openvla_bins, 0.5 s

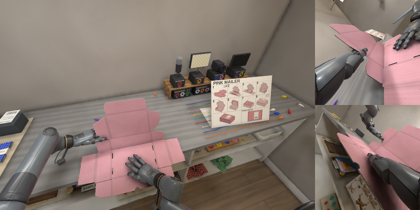R -82 370 686, -30 54 78, -72 -67 19, 30, tips 58 103 74, 34 145 94, 6 156 96, -22 147 92. L -313 209 728, 38 51 78, -73 68 -9, 28, tips 58 -104 74, 33 -143 97, 6 -153 102, -22 -144 97. Base. Camera 1475, 0 -76 -65

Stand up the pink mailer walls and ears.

128 128 128 128 128 128 37 128 128 128 128 126 130 128 125 131 128 127 130 135 162 103 115 147 179 76 129 128 128 128 128 128 128 128 128 128 128 128 128 128 128
